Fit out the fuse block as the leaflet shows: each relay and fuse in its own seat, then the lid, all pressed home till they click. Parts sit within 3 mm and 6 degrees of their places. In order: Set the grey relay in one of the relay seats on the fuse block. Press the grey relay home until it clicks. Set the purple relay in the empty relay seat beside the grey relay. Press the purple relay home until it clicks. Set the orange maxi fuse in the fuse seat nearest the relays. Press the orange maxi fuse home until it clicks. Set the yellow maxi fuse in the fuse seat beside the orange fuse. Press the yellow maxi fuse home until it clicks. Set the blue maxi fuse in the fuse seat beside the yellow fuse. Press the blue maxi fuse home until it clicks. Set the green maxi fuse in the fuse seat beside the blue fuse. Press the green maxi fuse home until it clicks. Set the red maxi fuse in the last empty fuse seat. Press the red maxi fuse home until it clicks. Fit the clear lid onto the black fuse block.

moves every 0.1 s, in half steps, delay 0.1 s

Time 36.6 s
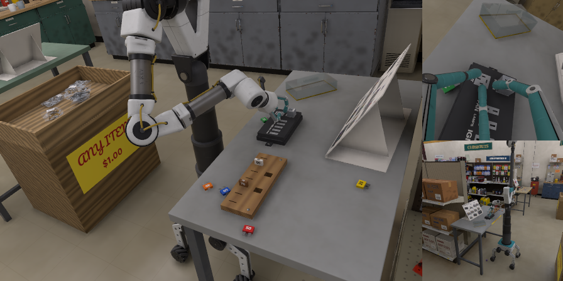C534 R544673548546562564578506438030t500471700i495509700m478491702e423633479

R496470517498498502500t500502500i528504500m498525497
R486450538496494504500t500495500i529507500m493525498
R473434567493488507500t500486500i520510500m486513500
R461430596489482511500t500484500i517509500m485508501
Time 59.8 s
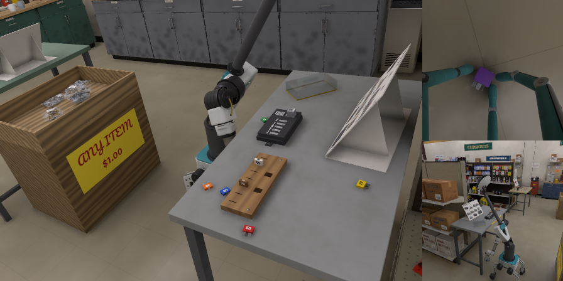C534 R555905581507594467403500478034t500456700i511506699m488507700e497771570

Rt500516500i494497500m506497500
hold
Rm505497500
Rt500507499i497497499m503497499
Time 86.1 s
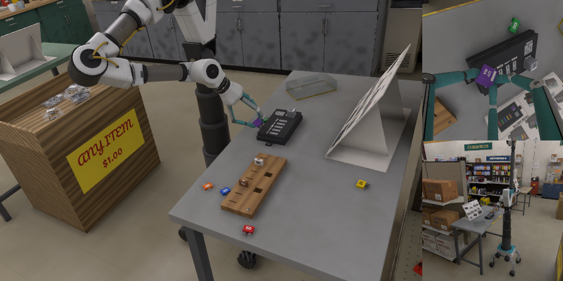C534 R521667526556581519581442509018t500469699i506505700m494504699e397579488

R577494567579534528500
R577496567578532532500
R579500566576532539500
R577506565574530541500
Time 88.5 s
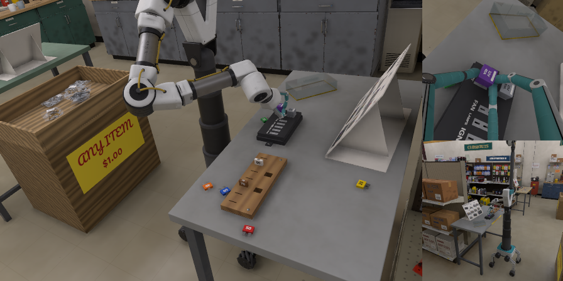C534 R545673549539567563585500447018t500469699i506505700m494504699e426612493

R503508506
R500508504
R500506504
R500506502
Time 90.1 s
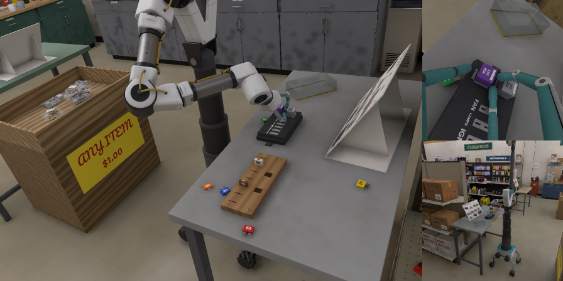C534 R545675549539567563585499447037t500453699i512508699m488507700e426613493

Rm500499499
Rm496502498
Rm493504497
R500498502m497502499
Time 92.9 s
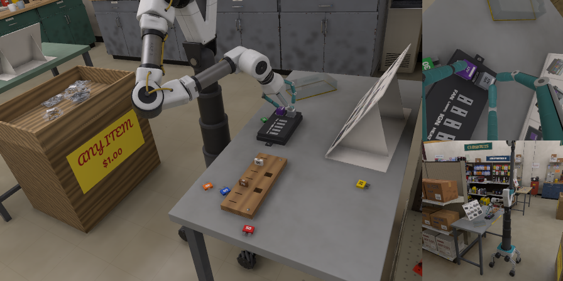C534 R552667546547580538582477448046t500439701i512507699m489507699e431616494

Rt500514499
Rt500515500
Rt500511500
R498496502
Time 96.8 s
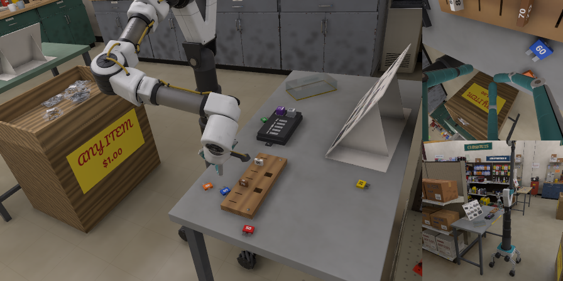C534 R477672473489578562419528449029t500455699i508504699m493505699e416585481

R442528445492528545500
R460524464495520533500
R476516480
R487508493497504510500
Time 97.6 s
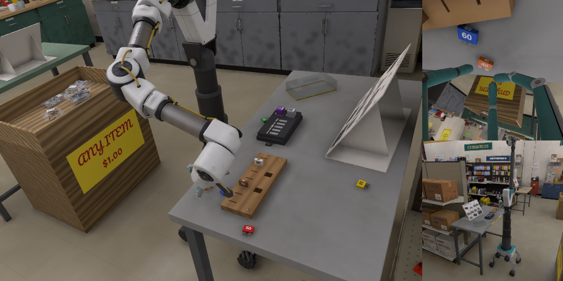C534 R462679460476573564404495471029t500455699i508504699m493505699e424591480

R498524522
R498532522
R500532516
R501526510
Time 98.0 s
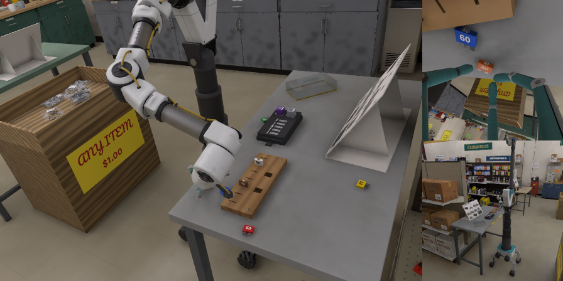C534 R462682462477574563404494472029t500455699i508504699m493505699e424592481

R501518506
hold
R498504504i501501501
Ri504501502
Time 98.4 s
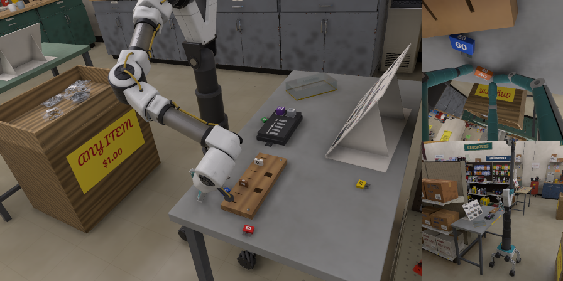C534 R462685462477574563404494472028t500455699i506504699m493505699e425593482

Ri506502503
Rt500500501i509503504
Ri511503504
Rt500514500i507500502
Rt500518500i505498501
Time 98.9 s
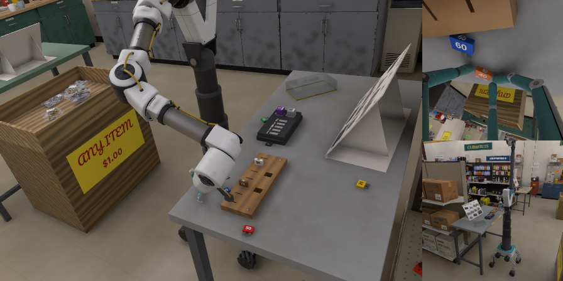C534 R462685462477574563404494472027t500456700i505504699m493505699e425593482

Ri503496500
Rt500510500i501494499
Ri499491498
Rt500508499i498488496
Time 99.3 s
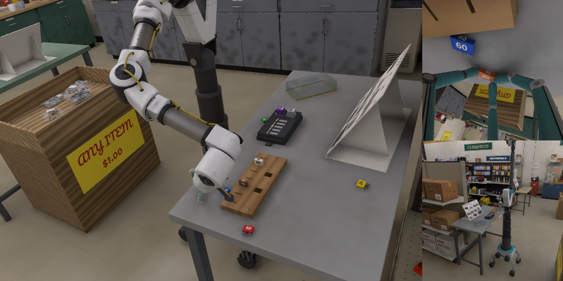C534 R463685462477574563404494472020t500467701i505505699m493505699e425593482

Ri496486495
Ri494484494
Ri492483493
Ri490482493
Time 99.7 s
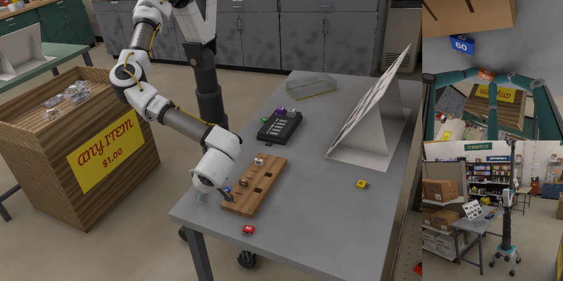C534 R462685462477574564404495472019t500466701i505503698m492505699e425593482

Ri489481493
Ri489480493
hold
Ri492480494
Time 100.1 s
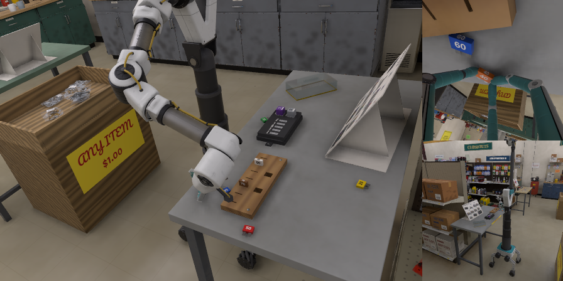C534 R462685462477574564404495472019t500465701i501502698m491505700e425593482

Ri494480494
R503498508i496481493
R512482515502496496500
R522464524505488487500e491482495
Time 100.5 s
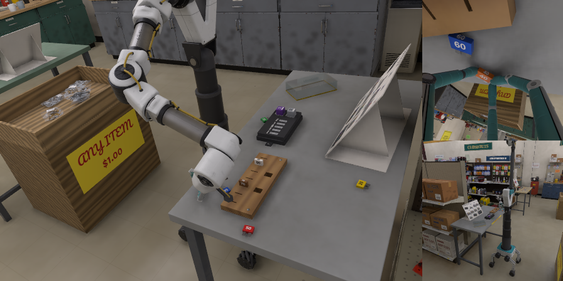C534 R462685462477574564404495472019t500464701i501501698m491505700e425593482

R540446542511478471500i503502500
R560438558516466456500i505504501
R576442573520458442500i506505501
R587448582522452436500i503499500
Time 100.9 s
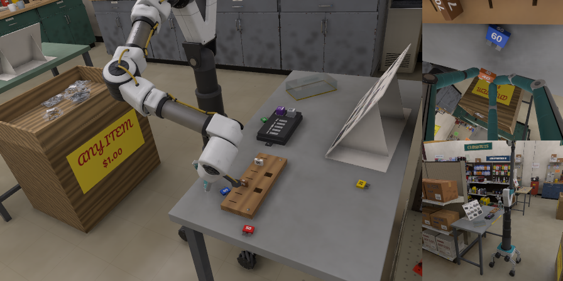C534 R469678468480573565409511460020t500469701i505507699m492505700e422590481

R591456585521450430500i499492499
R593462587519450428500i493485497
R593468587515452426500
R593472587513452424500
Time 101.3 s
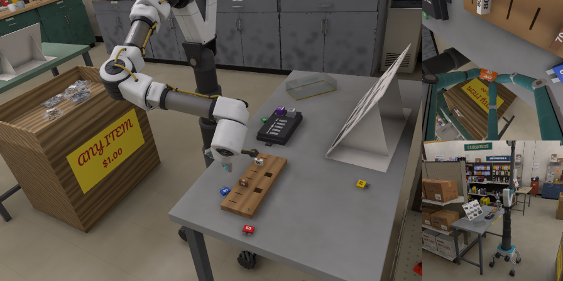C534 R484672481489572569433546442020t500469701i507506699m492505700e420589481

R593474587511452425500i494493497
R591478587508452423500i493491496
R593480587504452423500i492489494
R591482587502454423500i492486493
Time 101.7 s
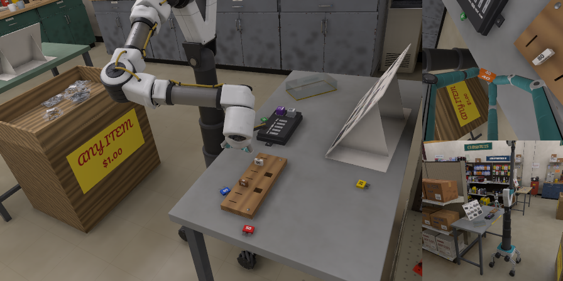C534 R497669492498571571468567433019t500468701i504505699m492505700e419592482

R591484589498454422500i492483493
R591486587496454422500i494482494
R591490587492454422500
R591492587490456423500
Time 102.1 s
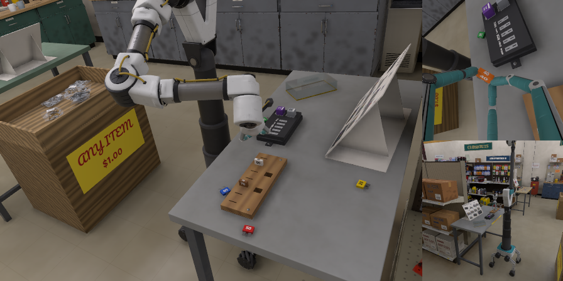C534 R514666507510569572520569431019t500465701i501502696m491505700e421596484

R593494587486456423500
R591496587484456423500
R591500587480456424500
R589504586478458424500
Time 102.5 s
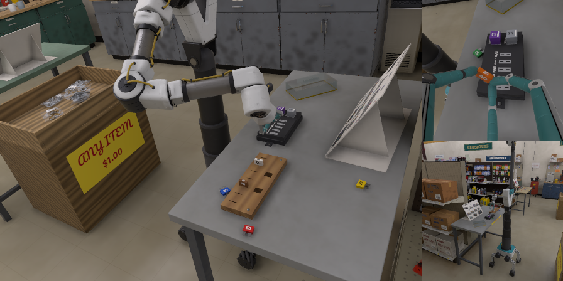C534 R529666520521567571561548437019t500464701i500501696m491505700e424604488

R582510578479462432500
R569514569480468442500
R554520553483476455500
R536522537489484469500
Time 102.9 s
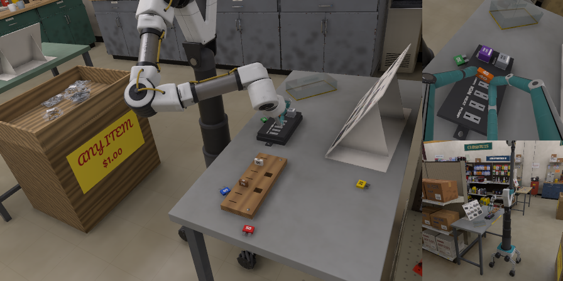C534 R542668531530566569584516448019t500464701i500501696m491505700e428612492

R520518522
hold
R503504506498500496500
hold
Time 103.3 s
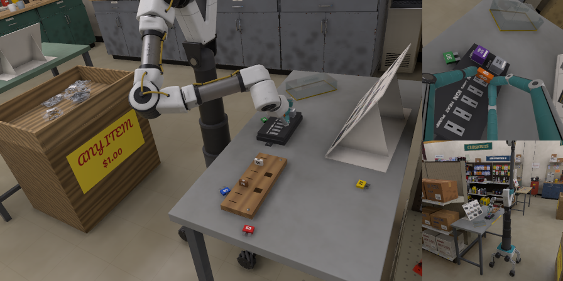C534 R545670534533565568588505452019t500464701i500501696m491505700e430616495

hold
hold
R502504504499494506500
R506508503497490510500
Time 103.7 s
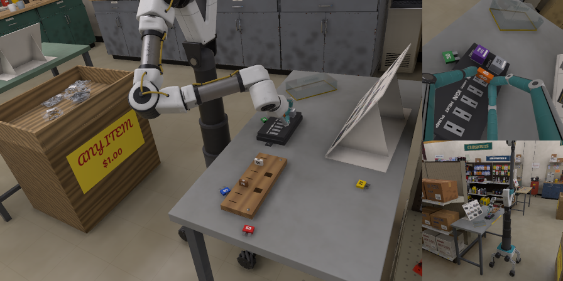C534 R545671534534565568588504452019t500464701i500501696m491505700e430616495

R509510505
R507510505499494506500
R503508508
R501508506
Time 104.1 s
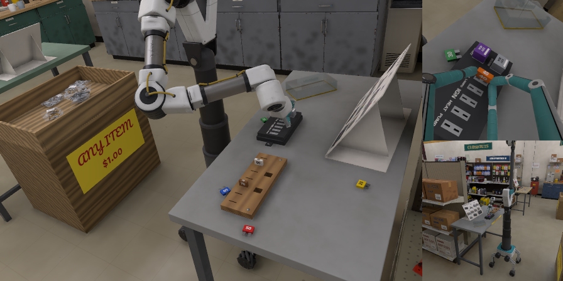C534 R546673535528567569589508456019t500464701i500501696m491505700e434617495

R500508504
R500510502
R500510502
R500508500
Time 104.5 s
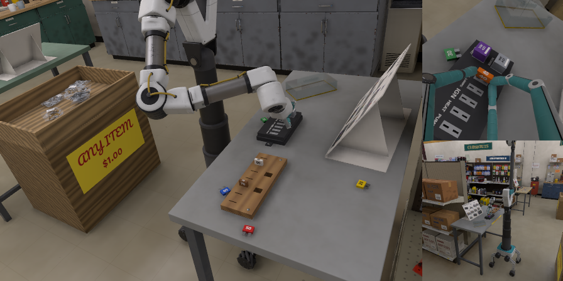C534 R546674535528567569590508456019t500464701i501501696m491505700e435618495

R500506500
hold
hold
hold
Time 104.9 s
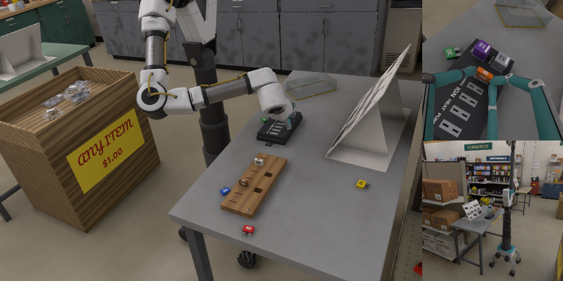C534 R546675534528567569589508456019t500463701i501500696m491505700e436618496

R500502504498500500500t500486499i508505503
Rt500480499i513508505
Rt500479500i516511506
Rt500494500i506505502
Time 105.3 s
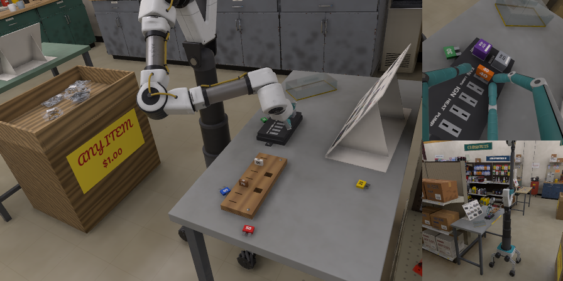C534 R547676535527567569589508456036t500448701i510505700m492505700e436618496

Rt500508500i497498499
Rt500512499i493495498
R500498502
Rt500504499i497498499
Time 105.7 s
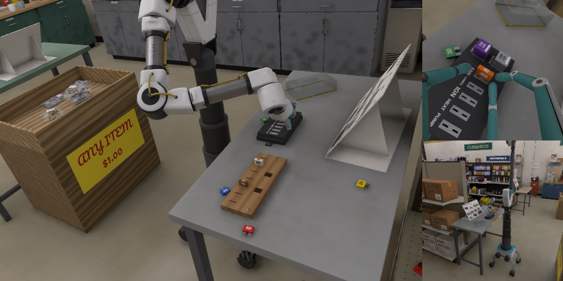C534 R546676535527567569589508456032t500453700i510505700m492505700e436618496

hold
Ri499500500
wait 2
R502480502
R504462502496502498500
R512448501473510487500
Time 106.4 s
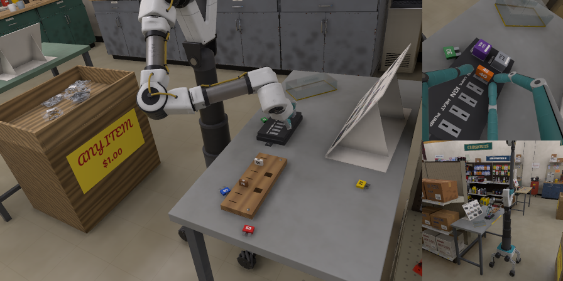C534 R547675534528567568589508456029t500455700i507504700m492505700e436618496

R518444502449518477500
R519452506441520472500
R517464508447518473500
R513482509466512479500
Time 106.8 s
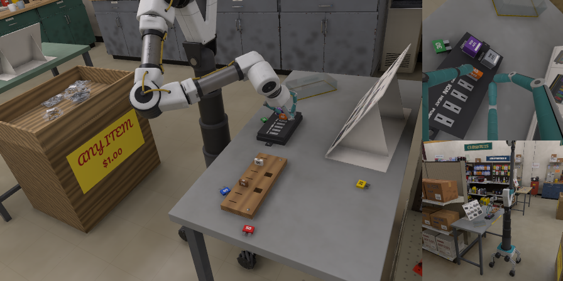C534 R550668533539578549586488450029t500455700i507504700m492505700e431615494

R509498505
R504508502
R500514500
R498520498
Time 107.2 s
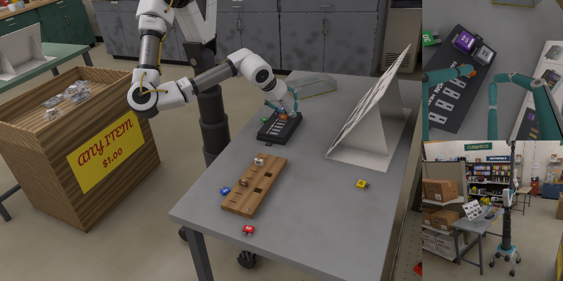C534 R552668533547580538582477448028t500456699i507504700m492505700e427617496

R496526498t500498500
R496526498t500496501
R496528498t500493502
R498526498t500489502
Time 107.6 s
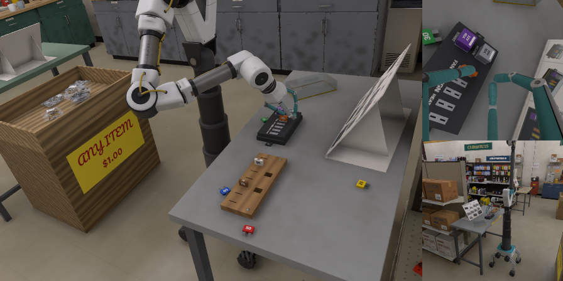C534 R552669532547579539582477448026t500459699i507504700m492505700e427617497

R498522500t500485503
R500506502t500485502
R500488504
R499466506
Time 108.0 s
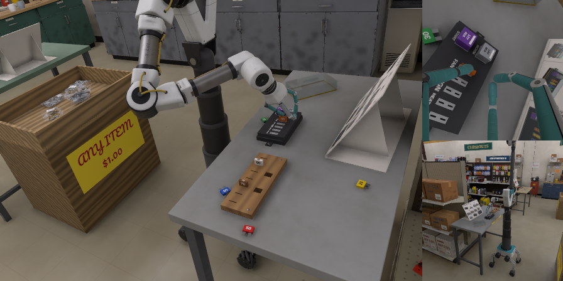C534 R552669532546580539582478448030t500454700i507504700m492505700e427617496

R497448506t500491500
R498450504t500505499
R498466504t500511498
R500484504t500510499
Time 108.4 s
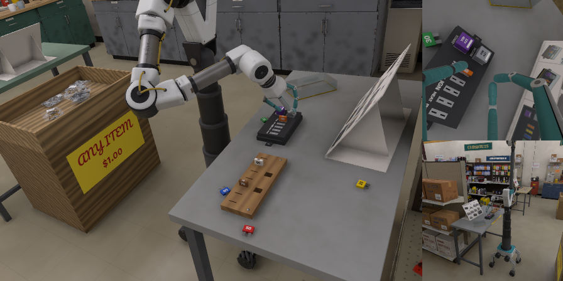C534 R551664532547580538582477448036t500444701i507504700m492505700e427615495

Rt500506499
hold
hold
R492488483496498496500
R488480457489494491500
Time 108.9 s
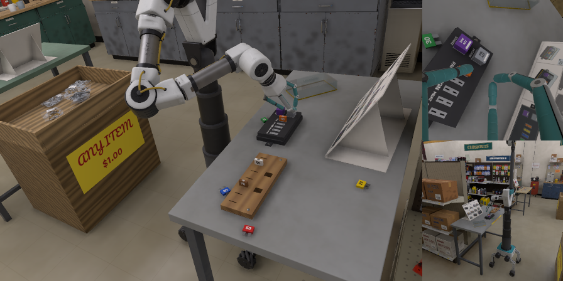C534 R551662532547580538582477448029t500455699i507504700m492505700e427615495

R486478421474488480500
R489484393459480470500
R500492375444474463500
R511502368432470463500
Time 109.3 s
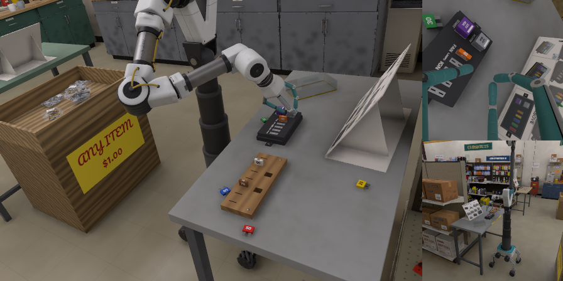C534 R550660522551579532582465455029t500455699i507504700m492505700e422609492

R521508369424468467500
R528516375419470474500
R536520380416470482500
R541522385414472488500
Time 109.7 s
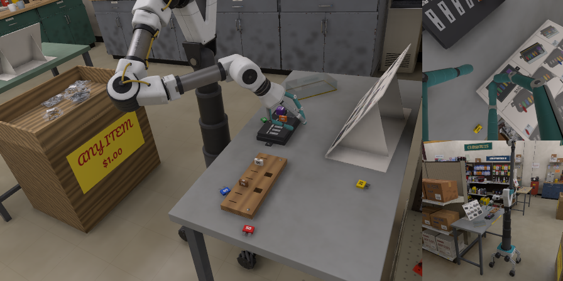C534 R553661500562577513578439487029t500455699i507504700m492505700e417605490

R549524387413472497500
R553530388412474505500
R561532389413474515500
R569536391414476523500
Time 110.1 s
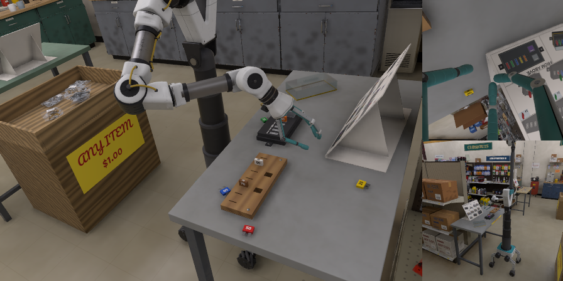C534 R559664482565575491575438522029t500455699i507504700m492505700e422609491

R584542391417476530500
R594546394423478534500
R600546410435482533500
R597540428451488529500
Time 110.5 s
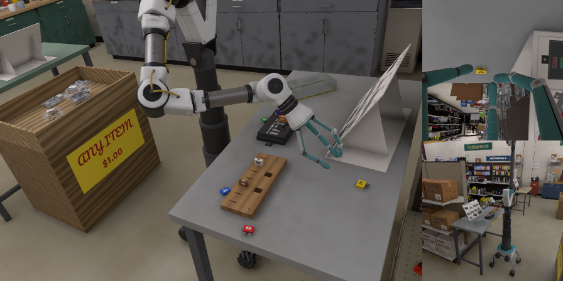C534 R572672460558573464575469558029t500455699i507504700m492505700e439615492

R582532452468494521500
R561522472
R537512488
R518504496
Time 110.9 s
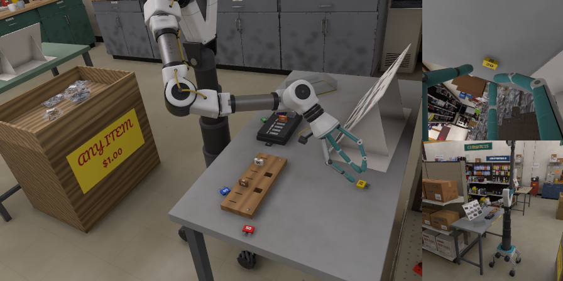C534 R585678450551571451574493567029t500455699i507504700m492505700e458618495

hold
hold
hold
hold
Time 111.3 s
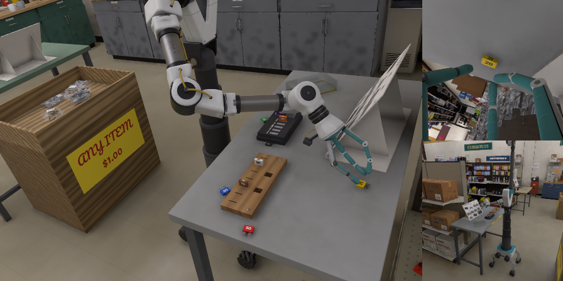C534 R587679449550571450574494567029t500455699i507504700m492505700e461618496

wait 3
R500496504
hold
hold
R498510504500492500500
R496522504498486498500
R494532505
R496532504
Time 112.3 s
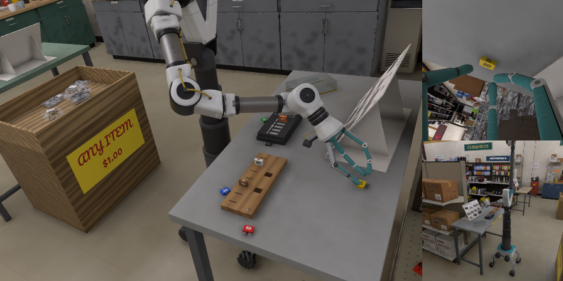C534 R587681449553570452572494570029t500455699i507504700m492505700e460618496

R496526502500496500500
R498518502
hold
hold
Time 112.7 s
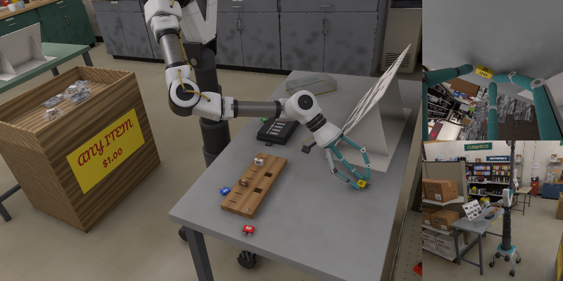C534 R587685449554570453570494571029t500455699i507504700m492505700e459619497

Ri501500500
R500500502i503500500
Ri504499501
Ri506499501
Rt500514500i504500501
Ri496495499
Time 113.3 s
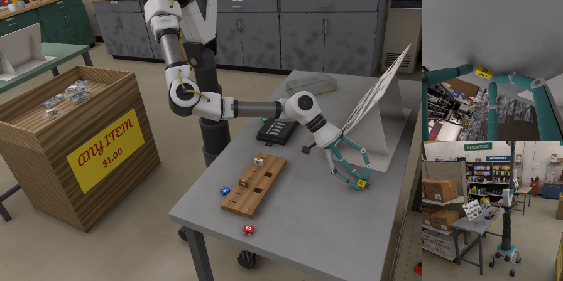C534 R587685449554570453570494571028t500455699i506504699m492505700e459619497

Ri493493498
Rt500506500i490491497
Rt500508500i490489496
Rt500512499i491489495
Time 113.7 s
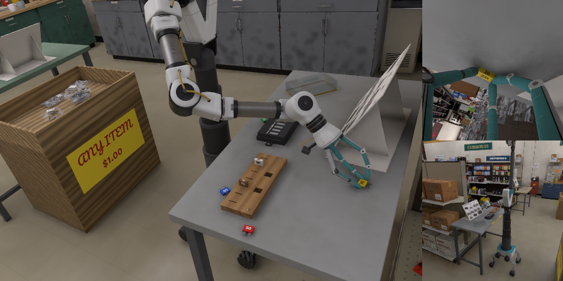C534 R587686449554570453570494571019t500465700i502503699m492505700e459619497

Rt500515498i493488494
Rt500518497i496487494
Rt500520496i499486494
Rt500521494i502484494
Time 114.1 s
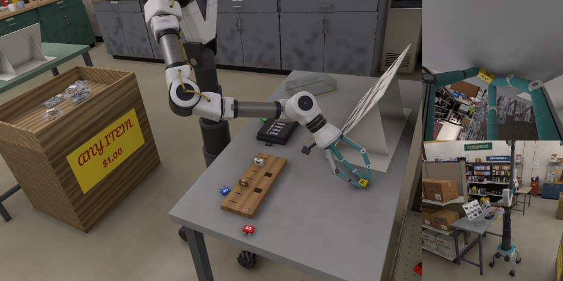C534 R587686449554570453570494571019t500467701i500504698m490505700e459619497

hold
hold
hold
R488478499506502497500
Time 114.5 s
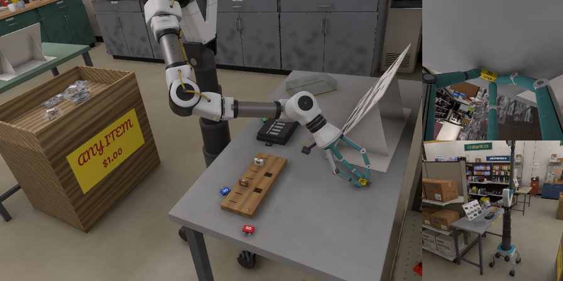C534 R587686449554570453570494571019t500471699i506507697m492505700e459619497

R474460501514506495500
R451440515531512491500
R433430537549518487500
R424432560567524485500e409454459
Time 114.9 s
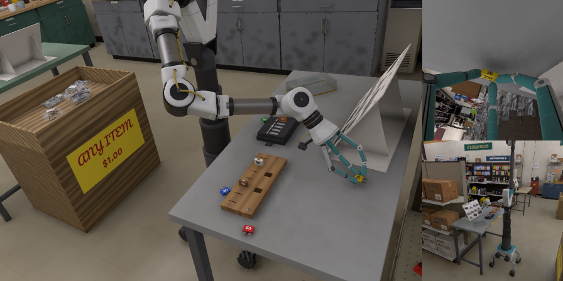C534 R583680450554573458572485568019t500472699i508507698m492505700e455618495

R419440578577528484500e408454465
R423450590581532488500e415456470
R423458598584534494500
R428464602584536500500
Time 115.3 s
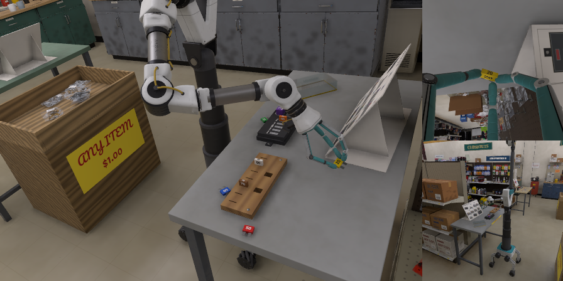C534 R572673460556579476578460548019t500472699i508507698m492505700e441611489

R430468605585536504500
R431474609583536508500
R433478611584536512500
R435484615582536518500
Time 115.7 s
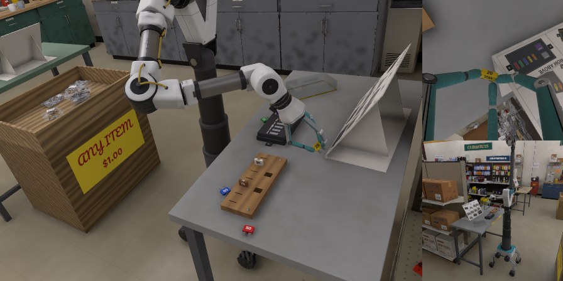C534 R561669477554584502583446511019t500472699i508507698m492505700e431606487

R437486615581536522500
R440490619579536528500
R442496620580536532500
R446502626578534536500
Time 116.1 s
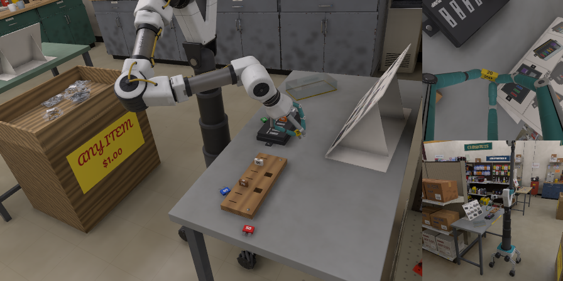C534 R551667496549583528587458473019t500472699i508507698m492505700e424604487

R450508628574532541500
R460514623564528540500
R471522613554522537500
R485524590537514526500
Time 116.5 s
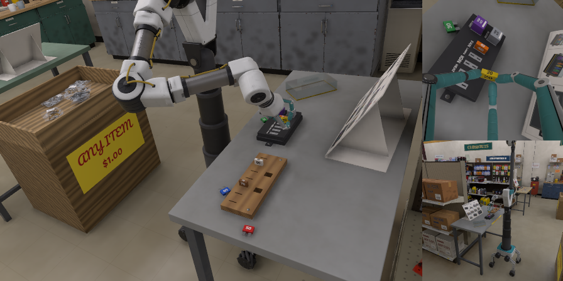C534 R542668519539575553583495445019t500472699i508507698m492505700e422605489

R496524565524508518500
R502518538
R502510522
hold
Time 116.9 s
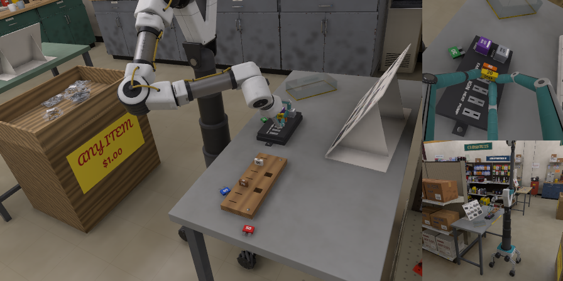C534 R541671529535571561580511441019t500472699i508507698m492505700e424609491

hold
hold
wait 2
R496504500502508504500
R494510501503516508500
